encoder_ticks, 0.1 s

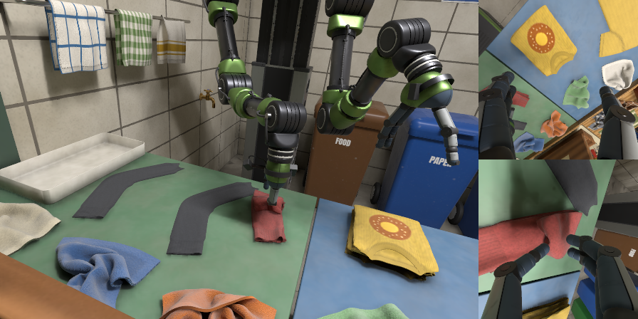R joints -41 31 67 -5 -87 -157, 469 144 876, -45 -15 -88, -83 -28 48, 26, tips 0 -22 145, 12 21 146, -12 21 146. L joints 23 12 131 -16 -95 -168, 483 435 1082, 12 12 -99, 71 69 17, 126, tips 0 75 145, 12 -74 147, -12 -74 147. Torso joints 656. Base. Camera 1111 264 1273, -86 -29 -43, -36 93 8
1577,2404,2806,1996,1056,258,26,0,-22,145,12,21,146,-12,21,146,2309,2186,3540,1864,967,142,126,0,75,145,12,-74,147,-12,-74,147,656,0,0,2048

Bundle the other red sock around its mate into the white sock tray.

1549,2306,2995,1930,1086,289,27,0,-22,145,12,21,147,-12,21,146,2309,2186,3540,1864,968,142,126,0,75,145,12,-74,147,-12,-74,147,656,0,0,2048
